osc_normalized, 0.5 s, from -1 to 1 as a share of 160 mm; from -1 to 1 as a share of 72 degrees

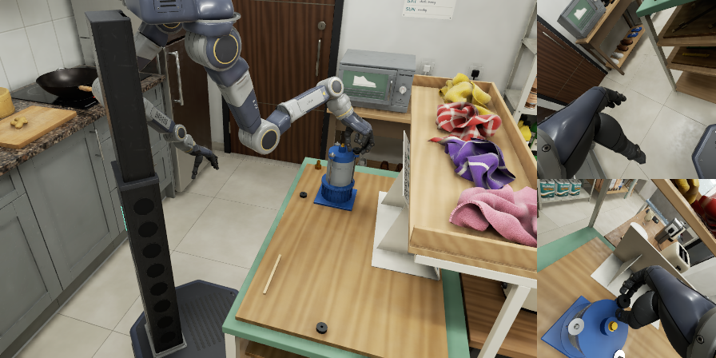R 594 -164 1031, -1 0 -100, 79 -61 0, 28, tips 15 25 125, 25 67 126, 6 68 126, -10 41 57, -22 41 52. L 190 289 797, 0 0 -100, -96 -29 0, 96, tips 15 12 123, 21 -106 124, 4 -106 125, -13 -107 122, -28 -104 102. Base. Camera -230 -1092 1655, 39 75 -53, 89 -45 2

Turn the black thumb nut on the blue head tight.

[0.001, -0.007, -0.001, 0.002, 0.001, 0.766, 0.42, 0.000, 0.000, 0.000, -0.006, 0.007, 0.000, 0.000, 0.000, 0.000, 0.001, -0.004, 0.042, 0.001, -0.004, 0.034, 0.002, -0.001, 0.000, 0.000, 0.000, 0.000, -1.00, 0.000, 0.000, 0.000, 0.000, 0.000, 0.000, 0.000, 0.000, 0.000, 0.000, 0.000, 0.000, 0.000, 0.000, 0.000, 0.000, 0.000, 0.000]
